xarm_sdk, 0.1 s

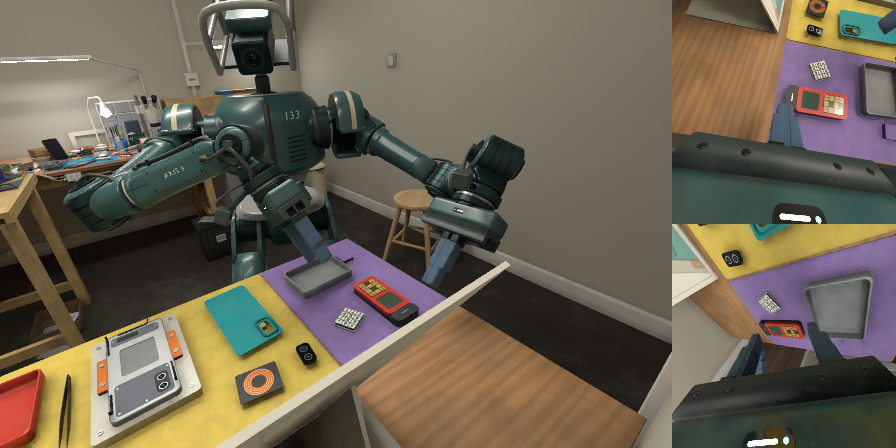R 508 49 91, 35 45 -82, -85 -22 -48, 63. L 588 216 64, 30 -60 -74, -92 -38 -6, 0. Base. Camera 956 8 360, -89 15 -44, 20 98 -6
right.set_servo_cartesian([507.9, 48.6, 90.5, -150.0, 17.8, -65.7])
right.set_gripper_position(490)
left.set_servo_cartesian([588.3, 216.5, 64.2, -175.5, -42.0, -70.5])
left.set_gripper_position(0)
base.move(0.0, 0.0, 0.0)

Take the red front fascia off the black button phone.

right.set_servo_cartesian([515.5, 74.8, 84.5, -145.4, 0.4, -46.8])
left.set_servo_cartesian([588.3, 216.5, 64.3, -175.5, -42.1, -70.5])
left.set_gripper_position(2)
base.move(0.0, 0.1, 0.0)
